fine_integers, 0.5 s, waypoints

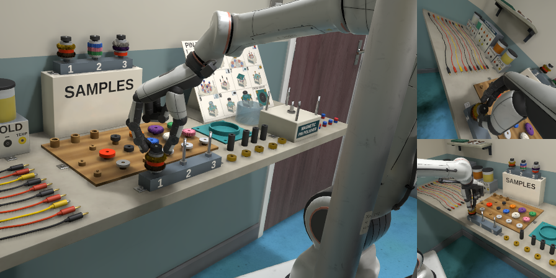R 453 197 96, -1 -1 -100, 63 78 -1, 30, tips 21 41 177, 34 92 178, 9 92 178, -14 57 94, -30 56 84. Base. Camera -360 558 463, 80 -49 -36, -49 -87 10
45266,19691,9583,-10467,-29617,228,3031,2123,4052,17665,3381,9214,17797,911,9211,17840,-1406,5710,9364,-3026,5563,8433,0,0,0

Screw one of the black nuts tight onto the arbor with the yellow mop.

45364,19873,9615,-513,-31344,51,3062,2113,3999,17650,3375,9199,17835,912,9251,17840,-1412,5715,9344,-2988,5564,8430,2,0,0
